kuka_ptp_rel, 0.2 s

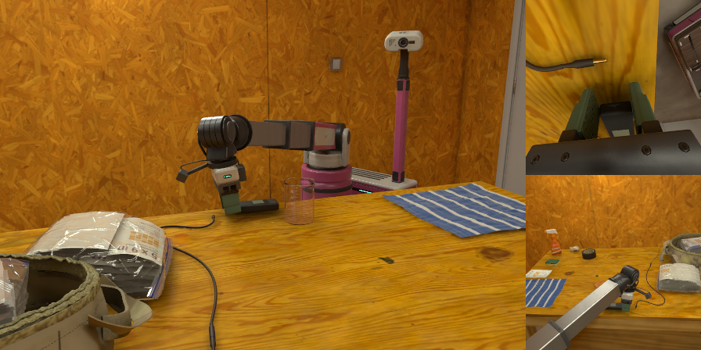R joints -26 100 219 270 7 -105 56, 827 460 24, -12 7 -99, -48 -88 0, 39. Camera 1494 1332 385, -64 -72 -25, -74 67 -2

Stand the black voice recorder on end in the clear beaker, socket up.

PTP_REL {A1 -1.03, A2 1.54, A3 -0.6, A4 -1.1, A5 -5.17, A6 0.78, A7 0.87}
GRIP(28.9)
